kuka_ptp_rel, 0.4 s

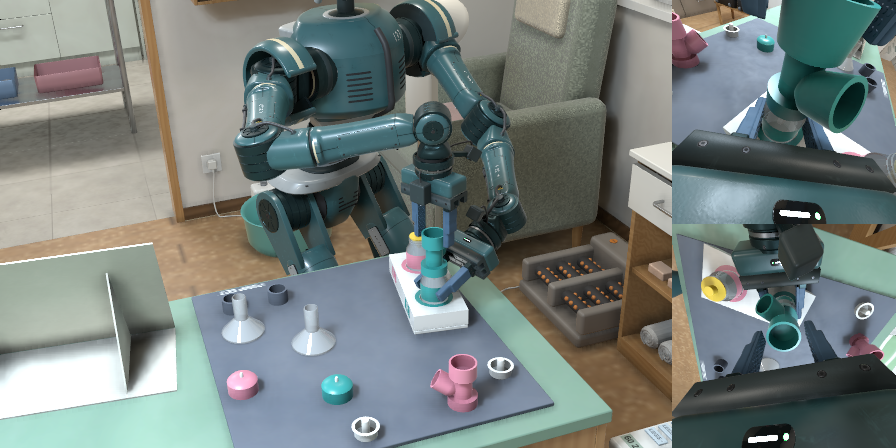R joints 84 46 -75 90 -94 100 -49, 508 -252 959, 0 1 -100, 100 3 0, 55. L joints 62 -15 -74 32 -56 49 -84, 507 -259 851, -10 -91 -40, -99 11 0, 49. Torso joints 360. Base. Camera 1396 -1237 1673, -68 58 -46, 67 74 -6

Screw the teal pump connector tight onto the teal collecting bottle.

R: PTP_REL {A1 -0.08, A2 -0.20, A3 -0.39, A4 -0.15, A5 -0.17, A6 -0.24, A7 -30.30}
R: GRIP(32.4)
L: GRIP(45.3)
